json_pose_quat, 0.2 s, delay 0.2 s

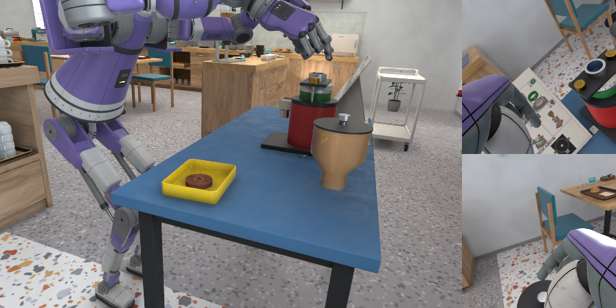R 704 -133 1025, 38 55 -74, 84 -54 3, 32, tips 15 14 124, 15 80 126, 6 44 74, -10 41 66. L 549 268 1070, 0 -1 -100, -98 18 0, 28, tips 15 -17 124, 15 -77 125, 6 -44 74, -10 -40 66. Base. Camera 844 -873 1057, -38 86 -34, 91 42 4
{"right": {"position": [0.704, -0.133, 1.025], "rotation": [0.160, -0.816, -0.453, -0.322], "gripper": 0.032, "thumb": [0.015, 0.014, 0.124], "index": [0.015, 0.080, 0.126], "middle": [0.006, 0.044, 0.074], "ring": [-0.010, 0.041, 0.066]}, "left": {"position": [0.549, 0.268, 1.070], "rotation": [0.003, 0.641, -0.768, 0.005], "gripper": 0.028, "thumb": [0.015, -0.017, 0.124], "index": [0.015, -0.077, 0.125], "middle": [0.006, -0.044, 0.074], "ring": [-0.010, -0.040, 0.066]}, "base": [0.000, 0.000, 0.000]}

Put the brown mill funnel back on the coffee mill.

{"right": {"position": [0.718, -0.213, 1.007], "rotation": [0.216, -0.782, -0.383, -0.442], "gripper": 0.033, "thumb": [0.014, 0.014, 0.125], "index": [0.015, 0.079, 0.126], "middle": [0.006, 0.043, 0.073]}, "left": {"position": [0.541, 0.275, 1.063], "rotation": [0.001, 0.651, -0.759, 0.001], "thumb": [0.016, -0.017, 0.124], "index": [0.015, -0.078, 0.125], "middle": [0.006, -0.044, 0.073]}}
